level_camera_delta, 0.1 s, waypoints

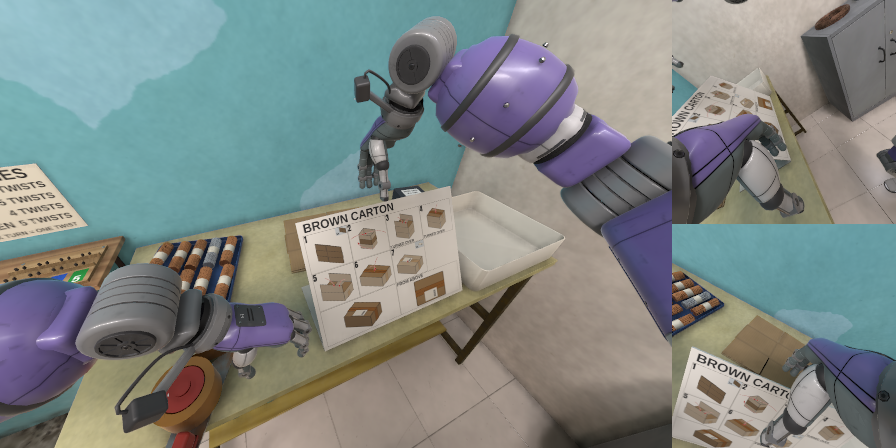R 76 215 407, 3 97 -24, -24 24 94, 84, tips 15 -3 124, 21 96 126, 4 96 125, -12 96 122. L -98 398 159, -1 100 0, -90 -1 -44, 68, tips 15 -5 125, 21 -88 125, 4 -88 126, -12 -89 122. Base. Camera 543, 0 60 80, 100 0 0

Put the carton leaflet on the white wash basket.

R504514522488496500487t500508500i500492500m500493500r500493500 L500500500t500501500i500500500m500499500r500500500 B500499500
